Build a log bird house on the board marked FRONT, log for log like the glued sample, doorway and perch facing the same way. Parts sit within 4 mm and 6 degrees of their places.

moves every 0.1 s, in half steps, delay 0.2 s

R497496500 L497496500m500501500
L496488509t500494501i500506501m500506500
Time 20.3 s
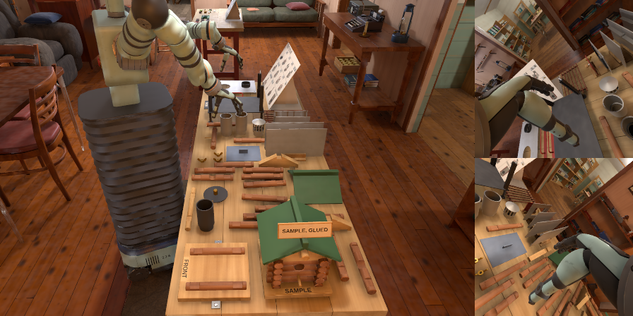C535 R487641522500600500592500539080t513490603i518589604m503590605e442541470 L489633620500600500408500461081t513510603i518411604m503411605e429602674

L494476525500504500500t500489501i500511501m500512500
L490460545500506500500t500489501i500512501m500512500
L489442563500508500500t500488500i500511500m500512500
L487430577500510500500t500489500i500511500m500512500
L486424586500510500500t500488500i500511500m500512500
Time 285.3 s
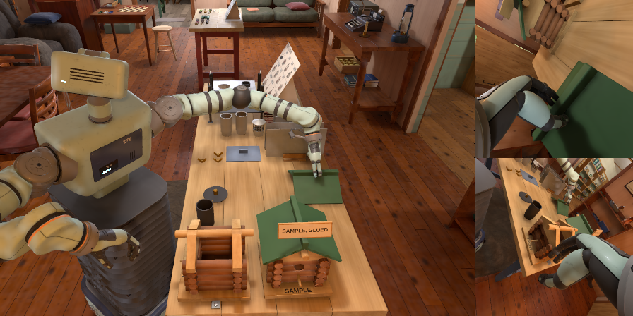C535 R433652365500600500580500560032t513517604i518562605m503562605e346629346 L572691498521598500497500600029t513482604i518440605m503439605e499636549

hold
L498498499t500496500i500506500m500505500
Lt500490501i500510500m500510501
Lt501493499i500505499m500502500
Lt500501500i500502500m500501500
Lt500498500i500503500m500504500
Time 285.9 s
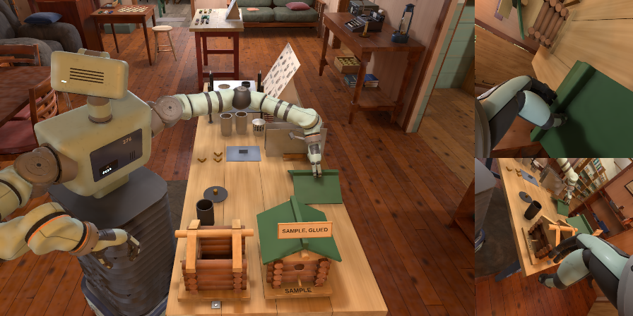C535 R433652365500600500580500560032t513517604i518562605m503562605e346629346 L573692498521598500497500600018t513477605i518446606m503445606e499637549

Lt500494499i500504499m500504499
Lt502479493i499513495m501508497
L497494500t504469485i499519491m501510495
L496476499
L491456496i499519491m500510496
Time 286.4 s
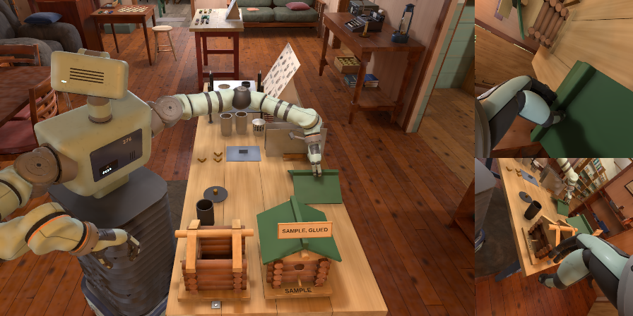C535 R433652365500600500580500560032t513517604i518562605m503562605e346629346 L573692498521598500497500600011t513473604i518449605m503448604e499637549

L478438482t503473487i498519492
L468424470t503475488i498518492
L459418458t502477490i497516494m500509496
L455420453500500503500t502479491i496514494m500508496
L454422450t502481493i495511496m500508497
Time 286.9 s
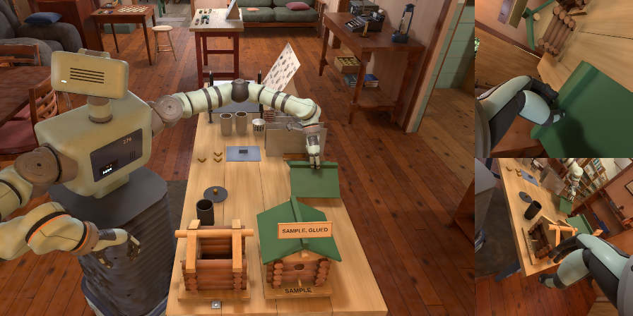C535 R433652366500600500580500560032t513517604i518562605m503562605e346628346 L568678493521598501497500600010t513472604i522450605m503448605e498631552

L453424449t503484494i498511496m501506497
L452424451499500502500t502485495i500510496m501505498
L452424451t502486495
L452424451498502503500e507478480
L452424451
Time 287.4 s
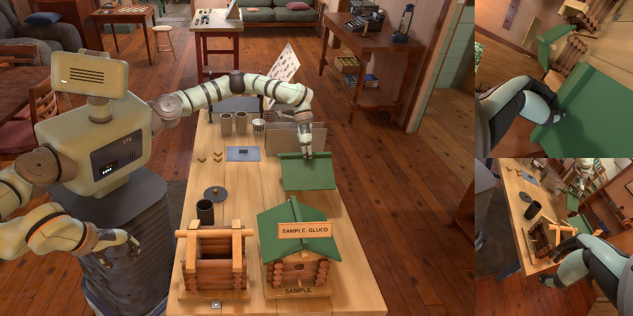C535 R433652365500600500580500560032t513517604i518562605m503562605e346628346 L554656478520598501497500600011t513473604i518449605m504448605e496621552

L453426449500500503500t502483494i499511496
L451428448t502481493i499512496m500506498
L448430446499500502500t502479492i499514495m500507497
L446434444t502480492
L445438443499500502500t502481493
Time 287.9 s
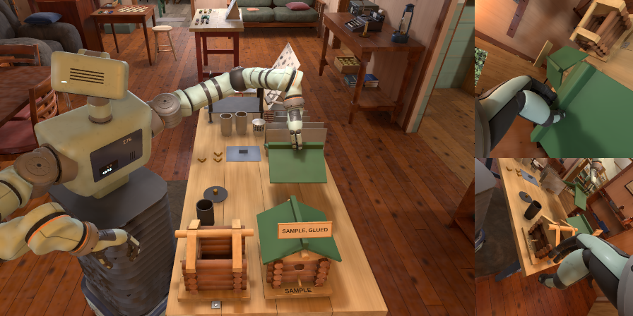C535 R433652365500600500580500560032t513517604i518562605m503562605e346629346 L542638465518598501497500600011t513472604i518449605m503448605e498617547

L443442439
L441448438500500503500t502483494i499512496m501506498
L439454437t501484494
L437462433499502502500i499511496
L436468432498502503500t501485495i498510496m500505498
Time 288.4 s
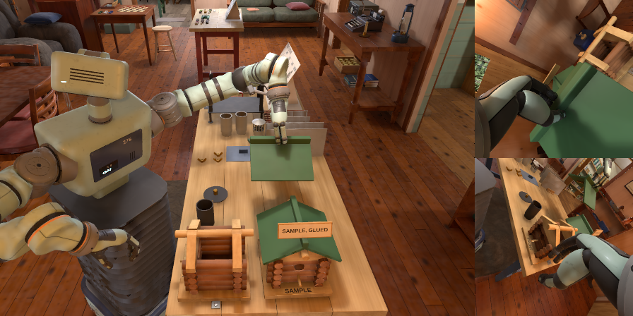C535 R432652365500600500580500560032t513517604i518562605m503562605e346629346 L527623448516599501497499600011t513472604i519449605m504449605e502612535

L434476431t501486495i498509496
L434486431499500502500t501487496i499509497e501480440
L432494430499500502500
L432502430t502486495
R499496502 L434508431498500503500i499510496
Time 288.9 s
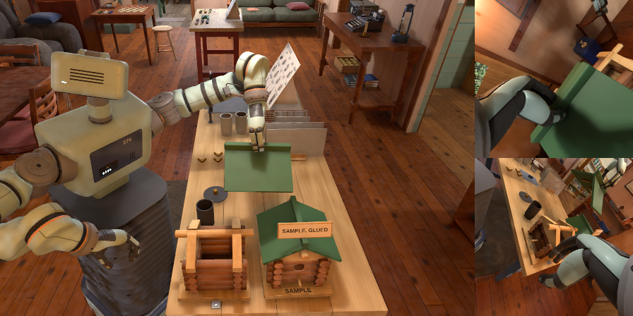C535 R432652365500600500580500560032t513517604i518562605m503562605e346629346 L510618428514599501497499600011t513473604i518449605m504449605e503606519

L434514431
L436518432499500502500
L438528436499500502500
L448548446t501484494
L457566457498502503500i499511496m500505498
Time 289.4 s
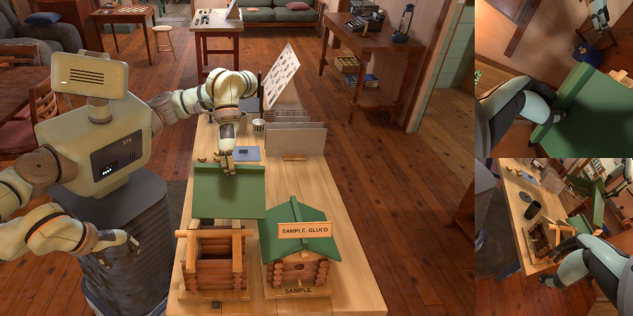C535 R432652365500600500580500560032t513517604i518562605m503562605e346629346 L492622409512599501497499600011t514473604i518449605m504449605e502603501

L471582472
L482588484499500502500
L490586493
L494576498
L497558500
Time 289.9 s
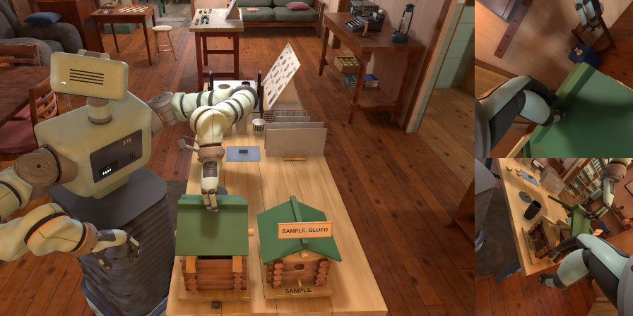C535 R432652365500600500580500560032t513517604i518562605m503562605e346629346 L483644399511599501497500600011t513472604i517449605m503449605e502611491

L498540503
L499518504
hold
hold
hold
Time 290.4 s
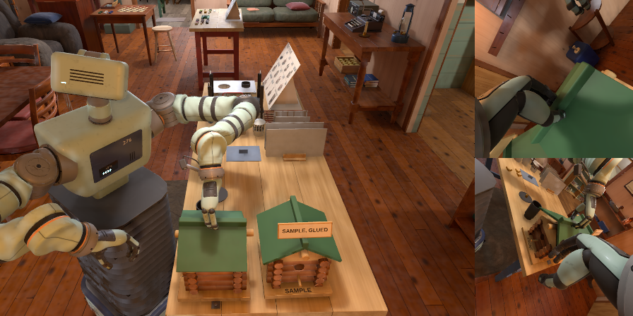C535 R432652365500600500580500560032t513517604i518562605m503562605e346629346 L482656398511599500497500600011t513472604i517449605m503449605e504619490

hold
L500496503
L501498506
hold
hold
hold
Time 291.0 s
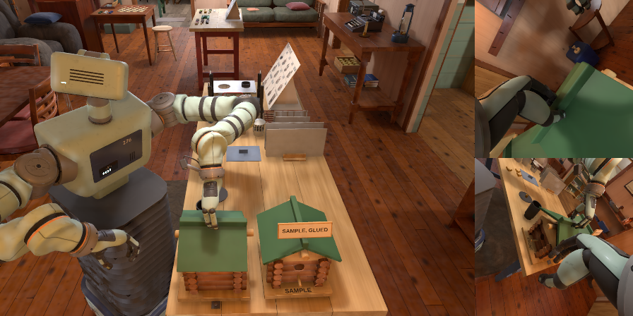C535 R432652365500600500580500560032t513517604i518562605m503562605e346629346 L483656399511599500497500600011t513472604i517449605m503449605e504620491

L500496503499502502500
hold
L500496503497502500500
L500496503496504502500
L500496503496504502500
L500498503
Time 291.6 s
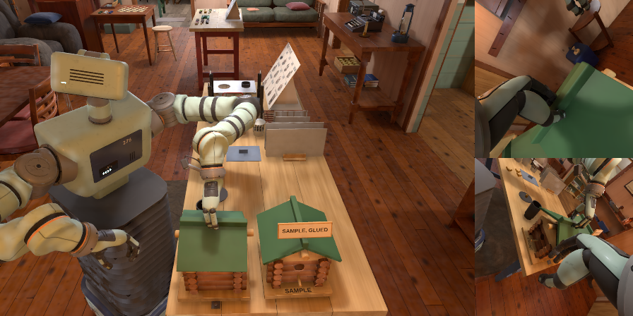C535 R432652365500600500580500560032t513517604i518562605m503562605e346629346 L483656398510600499499501600011t513472604i517449605m503449605e504620491

L500502503499502502500
L503504502
L505502503498500499500
L507500505500500497500
L505500503500500497500t500484494
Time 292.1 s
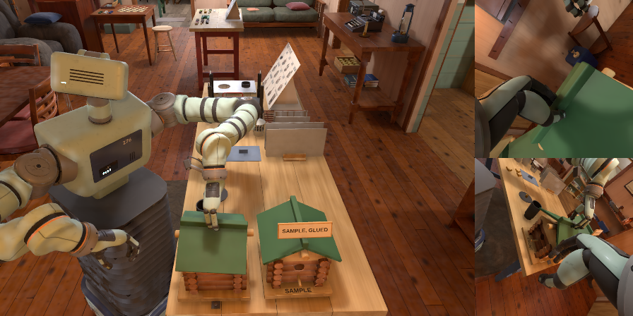C535 R432652365500600500580500560032t513517604i518562605m503562605e346629346 L483657398508600497501503600011t513472604i517449605m503449605e505622492

L499500502501500496500
L496500502501500496500
L496498502499500494500
L498500503499500494500
L497500505501500496500
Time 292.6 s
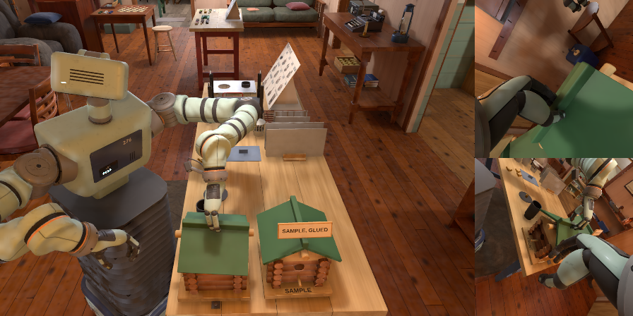C535 R432652365500600500580500560032t513517604i518562605m503562605e346629346 L484658398511599497501502600011t513472604i517449605m503449605e505623492

L495500504501500496500
L496500502499500494500
L493500503
L493500503500500497500
L496500502501500496500
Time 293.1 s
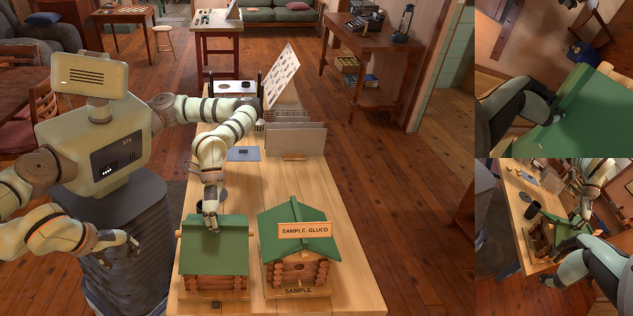C535 R432652365500600500580500560032t513517604i518562605m503562605e346629346 L483659398516599497501503600011t513472604i517449605m503449605e505622491

hold
L498498503
hold
hold
Lt501488496i500509497m500504499
Lt500496499i500503499m500501500
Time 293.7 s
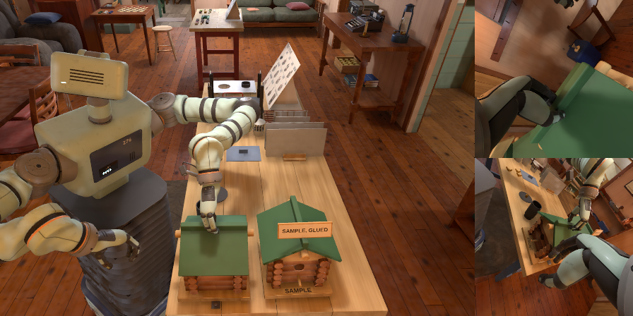C535 R432652365500600500580500560032t513517604i518562605m503562605e346629346 L483660398519598498501502600012t512473604i517448605m503448605e505622490

Lt500501500i500499500m500499500
L498496503498500499500t500501500m500499500
Lt500501500i500498500m500498500
L500496503t500502500i500498500m500497500
L500488503t500506500i500494500m500494500
L500478503t500513500i500489500m500489500
L500466503502500501500t500514500i500487500m500487500
L498454503t501510500i501490500
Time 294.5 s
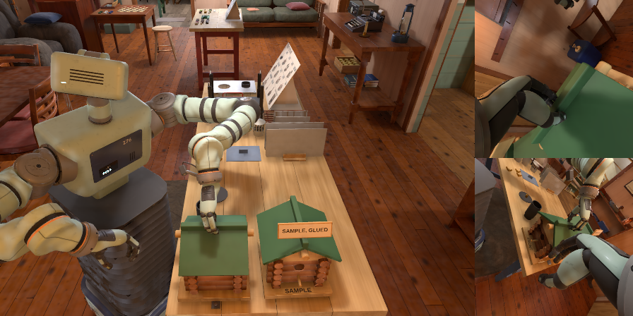C535 R432652365500600500580500560032t513517604i518562605m503562605e346629346 L483659398519598497501503600018t512476604i517445605m503445605e504622491

L490436507
L482420514
L478420521t500501500
L478426521
L483442517
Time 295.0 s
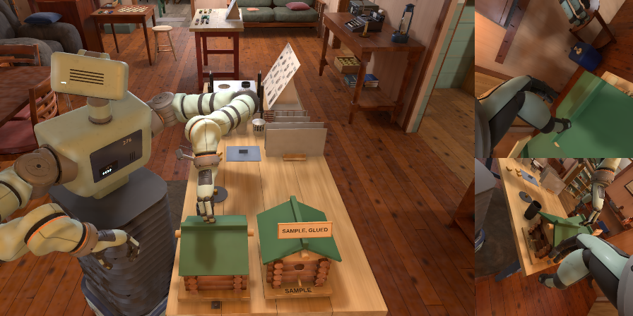C535 R432652365500600500580500560032t513517604i518562605m503562605e346629346 L481645399518598498501502600044t513489604i518432605m503432605e503613491

L488462513
L494480508
hold
hold
hold
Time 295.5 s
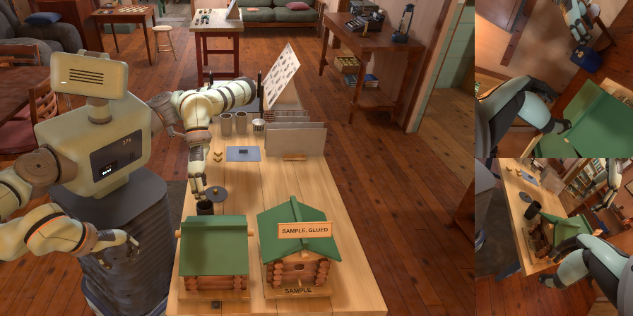C535 R432652365500600500580500560032t513517604i518562605m503562605e346629346 L477632403518598498501502600045t513490604i518432605m503432605e501605492

L498496503
hold
hold
hold
hold
hold
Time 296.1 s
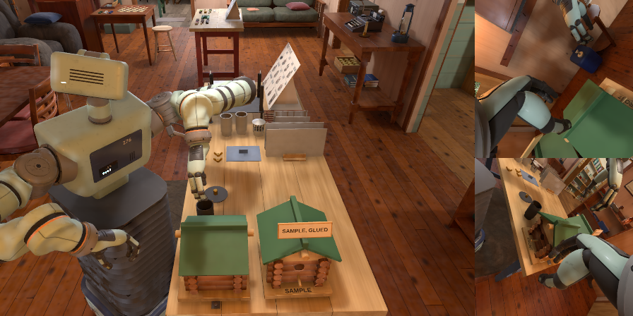C535 R432652365500600500580500560032t513517604i518562605m503562605e346629346 L477632403518598498501502600045t513490604i518432605m503432605e501605492

hold
hold
hold
hold
hold
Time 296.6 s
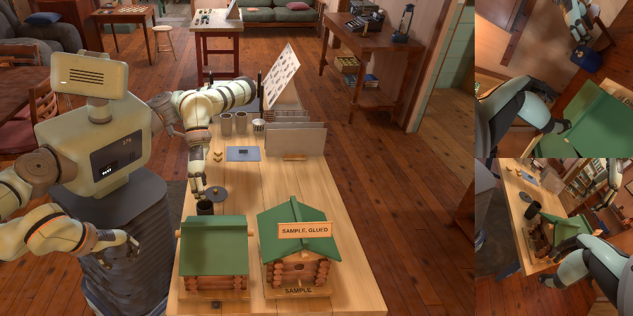C535 R432652365500600500580500560032t513517604i518562605m503562605e346629346 L477632403518598498501502600045t513490604i518432605m503432605e501605492

done
